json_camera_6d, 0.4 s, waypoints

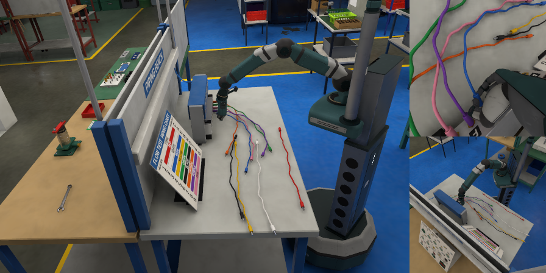R 84 -133 1822, -24 26 94, 6 97 -25, 2, tips 18 34 106, 19 57 107, 6 45 63. Base. Camera 964, -9 -83 -55
{"arm": {"position": [0.084, -0.133, 1.822], "rotation": [0.968, 0.003, 0.252, 0.062, 0.966, -0.249], "gripper": 0.002, "thumb": [0.018, 0.034, 0.106], "index": [0.019, 0.057, 0.107], "middle": [0.006, 0.045, 0.063]}, "base": [0.000, 0.000, 0.000]}

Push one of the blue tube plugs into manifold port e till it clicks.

{"arm": {"position": [0.081, -0.133, 1.822], "rotation": [0.967, 0.002, 0.254, 0.063, 0.967, -0.247], "gripper": 0.000, "thumb": [0.019, 0.043, 0.102], "index": [0.021, 0.049, 0.103], "middle": [0.006, 0.045, 0.063]}, "base": [0.000, 0.000, 0.000]}
